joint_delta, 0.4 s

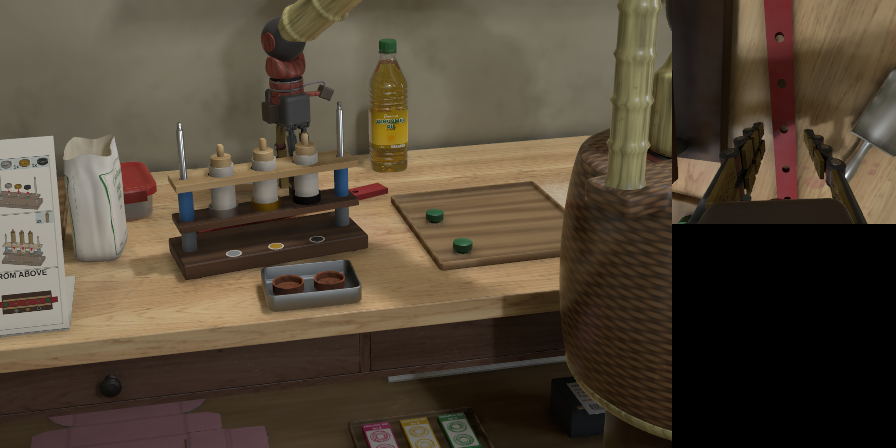R joints -19 71 14 39 0 57 -74, 792 265 61, -2 0 -100, 100 5 -2, 56. Torso joints 329. Camera -885 1020 742, 82 -42 -39, -46 -89 -3

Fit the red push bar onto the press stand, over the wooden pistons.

R500501503501499490501500
